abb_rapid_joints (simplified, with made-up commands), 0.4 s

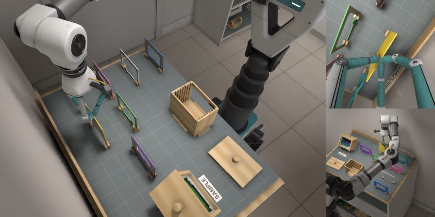R joints 102 31 -94 56 -84 94 -147, 693 -201 997, 0 0 -100, 99 -16 0, 0, tips 0 -6 199, 4 4 199, -4 4 199. Torso joints 324. Base. Camera 839 218 1656, -40 -36 -84, -71 70 4
MoveAbsJ [101.8,31.3,-94.0,55.6,-84.4,94.3,-146.7], v10, fine, tool0;
g_MoveTo 0.0;
Set_thumb [0.0,-6.2,198.8];
Set_index [3.9,3.6,199.0];
Set_middle [-4.3,3.7,198.7];
Set_torso [323.9];
Set_base [0.0,0.0,0.0];

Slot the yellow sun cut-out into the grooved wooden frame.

MoveAbsJ [109.0,33.5,-92.9,68.1,-80.1,100.2,-135.9], v300, fine, tool0;
g_MoveTo 22.9;
Set_thumb [0.0,12.4,191.4];
Set_index [-18.1,-11.3,187.1];
Set_middle [17.5,-10.2,187.3];
Set_base [0.0,0.1,0.0];
